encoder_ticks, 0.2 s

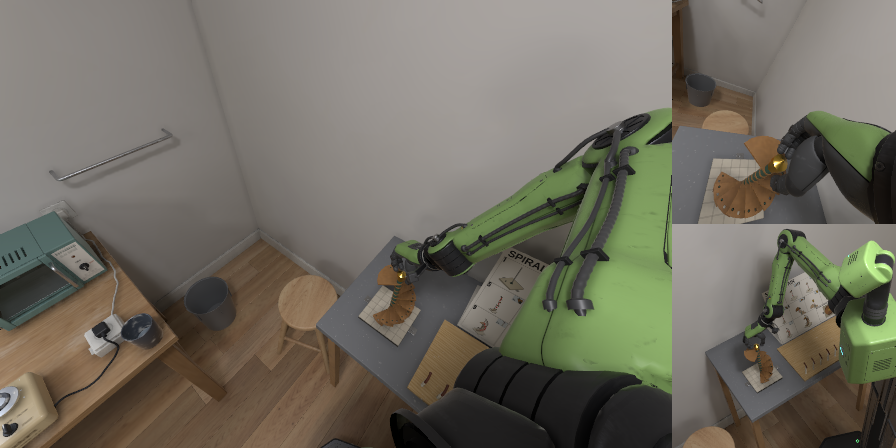R joints -58 111 117 -33 116, 397 -396 242, -4 -3 -100, 99 -13 -4, 32, tips 15 23 124, 23 70 125, 6 71 126, -10 40 66. Torso joints 903. Base. Head -29 46. Camera 121 -39 860, 61 -33 -72, -48 -88 0
1391,3308,3378,1671,3367,32,15,23,124,23,70,125,6,71,126,-10,40,66,903,0,0,2048,1723,2570

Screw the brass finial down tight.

1396,3299,3377,1683,3344,32,16,23,124,24,70,125,6,71,125,-10,40,66,903,0,0,2048,1723,2570
